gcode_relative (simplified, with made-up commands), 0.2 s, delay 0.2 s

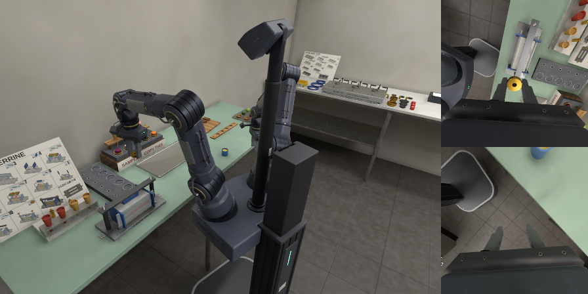R 343 -379 82, 0 0 -100, 89 -46 0, 50. L 332 350 314, 0 -1 -100, 90 44 -1, 30. Base. Camera -572 696 888, 65 -57 -50, -65 -76 3

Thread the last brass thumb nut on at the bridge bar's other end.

T1 G91 G1 X-0.2 Y-2.2 Z-0.8
T2 G91 G1 X-0.1 Y-2.9 Z0.9 A0.1 B0.0 C0.0 S0.5
M100 (base) 0.0 9.7 0.8
